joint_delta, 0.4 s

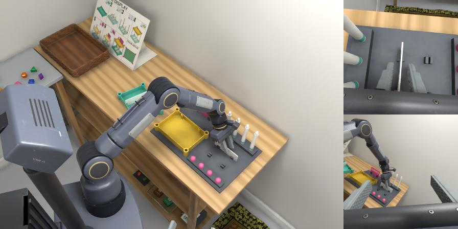R joints 6 -31 -19 139 67 65 39, 301 -158 446, 60 80 -7, 74 -52 43, 110. L joints 12 58 -13 68 31 47 79, 624 269 60, 24 -44 -87, -88 -48 1, 26. Torso joints 583. Base. Camera 174 -429 1327, 16 59 -79, 97 -26 0

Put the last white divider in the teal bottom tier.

L510519506494505487488500 B500500500
